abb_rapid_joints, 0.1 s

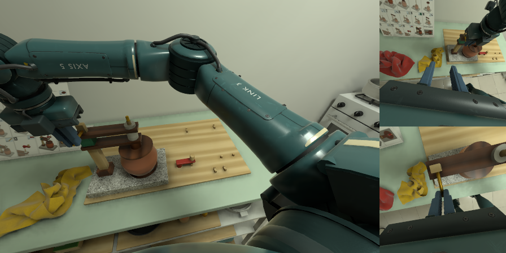R joints 104 -1 -89 72 -87 96 92, 489 60 254, 16 -7 -98, -35 -94 1, 7. L joints 67 78 -23 124 -77 86 12, 399 279 390, 57 -41 -71, -58 -81 0, 36. Torso joints 439. Base. Head -32 39. Camera 102 -46 518, 66 -42 -63, -54 -84 0
T_ROB_R: MoveAbsJ [104.1,-0.7,-89.4,71.6,-86.7,95.9,92.5], vmax, fine, tool0;
T_ROB_R: g_MoveTo 6.8;
T_ROB_L: MoveAbsJ [67.0,77.8,-22.7,123.6,-77.2,85.7,12.4], vmax, fine, tool0;
T_ROB_L: g_MoveTo 36.0;
Set_torso [438.7];
Set_base [0.0,0.0,0.0];
Set_head [-32.3,38.7];

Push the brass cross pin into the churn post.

T_ROB_R: MoveAbsJ [103.8,-0.8,-89.7,69.1,-87.1,95.6,90.0], vmax, fine, tool0;
T_ROB_R: g_MoveTo 0.0;
Set_base [0.0,0.2,0.0];
